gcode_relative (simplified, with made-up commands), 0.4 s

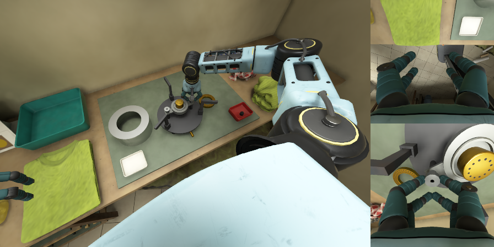R 496 -337 129, 13 -13 -98, 55 83 -3, 22, tips 18 -18 131, 19 19 131, -19 6 127, -19 -6 127. L 346 294 313, 0 -2 -100, -11 -99 2, 62, tips 19 39 131, 19 -39 131, -19 -39 131, -19 39 131. Base. Head -34 59. Camera 110 -38 664, 43 -29 -86, -56 -83 0

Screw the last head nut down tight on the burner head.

T1 G91 G1 X-13.8 Y-4.3 Z1.7 A-3.2 B-1.3 C-50.4 S7.1
T1 M100 (thumb) -0.5 -3.9 1.7
T1 M100 (index) 0.0 6.1 3.5
T1 M100 (middle) 0.0 6.8 2.8
T1 M100 (ring) 0.0 -4.9 3.3
T2 G91 G1 X0.1 Y0.3 Z-0.1 A0.0 B0.0 C0.0 S62.1
